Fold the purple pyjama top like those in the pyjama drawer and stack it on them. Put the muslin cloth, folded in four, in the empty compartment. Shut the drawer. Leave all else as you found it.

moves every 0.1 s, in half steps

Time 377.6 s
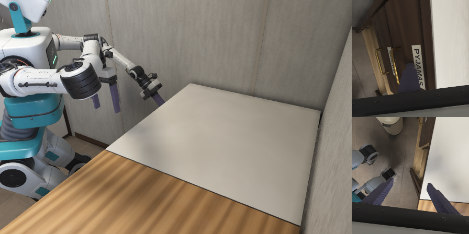C530 R431628485507600496587492452100e439567414 L490673558562571466562430466000e389597617

L461488521
L459484523
L459482521498500500516
L457476519500500502500
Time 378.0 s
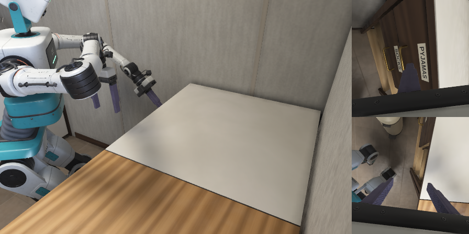C530 R431628485507600496587492452100e439566414 L481669563562571466562429466000e381595624

L453474518503500504532e466474528
L453466518503500506500e468466526
L452460516503502506518
L452456516503502506500
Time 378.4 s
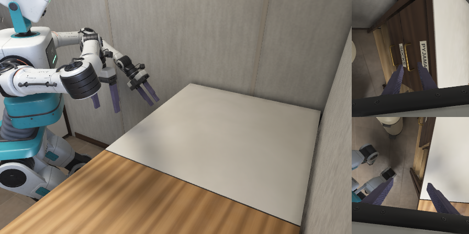C530 R431628485507600496587492452100e439566414 L471662567559574468565433464047e373589630

L452456514503500506515
L452458514505500509500
L452460514505500511515
L454460514505500511500
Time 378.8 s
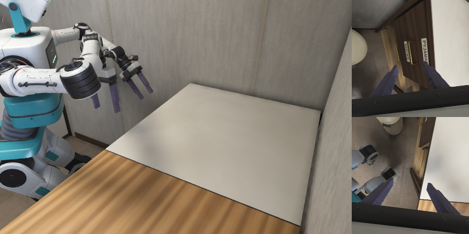C530 R431628485507600496587492452100e439566414 L460653570555578470568438462078e365583635

L454460514505500511515
L454460514505502511500
L454462512505502511507e471472508
L463468509505500509500
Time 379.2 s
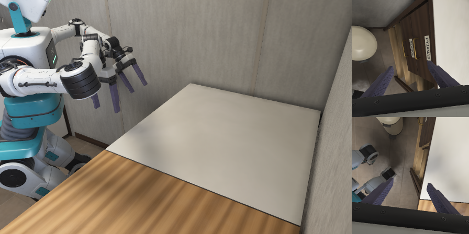C530 R431628485507600496587492452100e439567414 L450644573549583473573444460100e358578637

L475476507
L487488504502500502500
hold
hold
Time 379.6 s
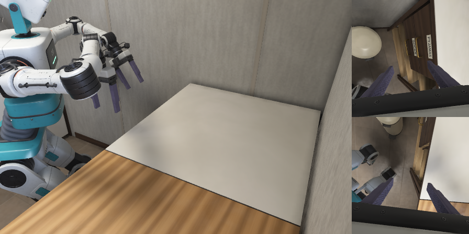C530 R431628485507600496587492452100e439567414 L446641574547585475574447459100e356576637

hold
hold
hold
hold
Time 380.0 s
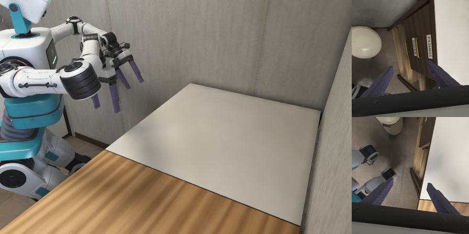C530 R431628485507600496587492452100e439567414 L446641574547585475574447459100e356576637

hold
hold
hold
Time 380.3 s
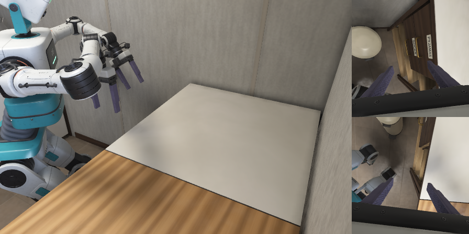C530 R431628485507600496587492452100e439567414 L446641574547585475574447459100e356576637

hold
hold
hold
hold
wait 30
done
